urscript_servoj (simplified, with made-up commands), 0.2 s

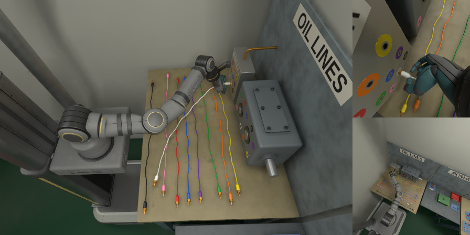R joints 1 104 110 62 -130 79 168, 630 311 55, 54 64 -54, 1 -65 -76, 8, tips 12 25 89, 15 54 91, 6 38 53. Torso joints 570. Base. Camera 430 -354 810, -5 54 -84, 100 -1 -7
servoj([0.0223, 1.8169, 1.9248, 1.0752, -2.2663, 1.3827, 2.9377])
rq_move(228)
set_thumb([0.012, 0.025, 0.089])
set_index([0.015, 0.054, 0.091])
set_middle([0.006, 0.038, 0.053])
set_torso([0.570])
set_base([0.000, 0.000, 0.0000])

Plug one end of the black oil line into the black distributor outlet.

servoj([0.1909, 1.8504, 1.8507, 1.4585, -2.3077, 1.4739, 2.9120])
rq_move(220)
set_thumb([0.013, 0.023, 0.090])
set_index([0.014, 0.056, 0.091])
set_middle([0.006, 0.037, 0.058])
set_base([0.000, 0.000, -0.0002])
